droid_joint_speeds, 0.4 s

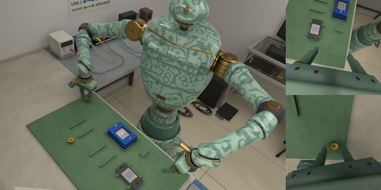R joints 24 73 -35 125 100 -103 -106, 347 -360 46, -1 0 -100, 2 -100 0, 44. L joints 104 48 -111 85 148 -78 123, 514 220 142, -12 -48 -87, -97 24 1, 93. Torso joints 324. Base. Camera 1040 259 935, -68 -28 -68, -49 86 13

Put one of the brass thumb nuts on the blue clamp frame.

[-0.10, -0.07, -0.04, -0.09, -0.18, 0.12, -0.09, 0.60, 0.00, 0.00, 0.00, 0.00, 0.00, 0.00, 0.00, 0.15, 0.000, 0.000, 0.000, 0.000]
